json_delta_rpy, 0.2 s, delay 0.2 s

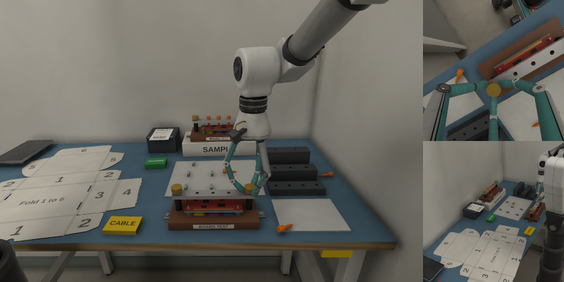R 282 -468 82, -1 0 -100, 85 53 0, 22, tips 0 -18 199, 16 9 199, -15 8 199. Base. Camera -218 -435 435, 91 11 -41, 10 -99 -4

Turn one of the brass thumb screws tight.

{"arm": {"grip": 0.18, "thumb": {"thumb_x": 0.0, "thumb_y": -11.9, "thumb_z": 2.5}, "index": {"index_x": 14.6, "index_y": 7.0, "index_z": 4.0}, "middle": {"middle_x": -12.2, "middle_y": 8.6, "middle_z": 3.8}}}
